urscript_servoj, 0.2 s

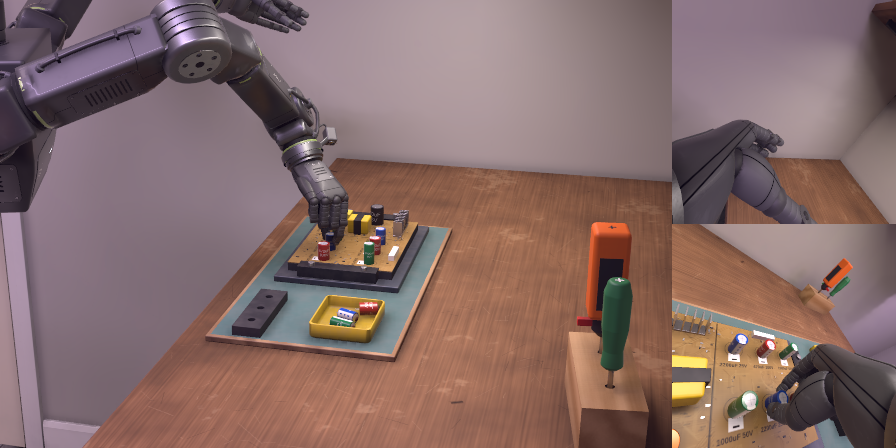R joints 116 2 -135 86 93 -79 136, 560 -78 876, 2 -2 -100, 49 -87 3, 5, tips 13 27 104, 13 52 106, 6 38 53, -9 36 48, -18 35 43. L joints 155 54 -134 131 -124 76 -9, 528 241 1156, 83 -33 -45, -34 -94 7, 81, tips 13 10 103, 18 -89 104, 3 -89 105, -11 -90 102, -24 -88 86. Torso joints 634. Camera 402 -1691 1480, 10 94 -34, 99 -10 0
servoj([2.0168, 0.0352, -2.3483, 1.5002, 1.6211, -1.3731, 2.3776]) # right
rq_move(240) # right
set_thumb([0.013, 0.027, 0.104]) # right
set_index([0.013, 0.052, 0.106]) # right
set_middle([0.006, 0.038, 0.053]) # right
set_ring([-0.009, 0.036, 0.048]) # right
set_little([-0.018, 0.035, 0.043]) # right
servoj([2.7027, 0.9405, -2.3334, 2.2778, -2.1590, 1.3216, -0.1560]) # left
rq_move(0) # left
set_thumb([0.013, 0.010, 0.103]) # left
set_index([0.018, -0.089, 0.104]) # left
set_middle([0.003, -0.089, 0.105]) # left
set_ring([-0.011, -0.090, 0.102]) # left
set_little([-0.024, -0.088, 0.086]) # left
set_torso([0.634])

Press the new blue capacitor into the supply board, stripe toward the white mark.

servoj([2.0179, 0.0354, -2.3481, 1.5014, 1.6216, -1.3737, 2.3781]) # right
rq_move(255) # right
set_thumb([0.014, 0.032, 0.103]) # right
set_index([0.014, 0.046, 0.104]) # right
set_middle([0.006, 0.037, 0.056]) # right
set_ring([-0.009, 0.035, 0.049]) # right
set_little([-0.018, 0.034, 0.045]) # right
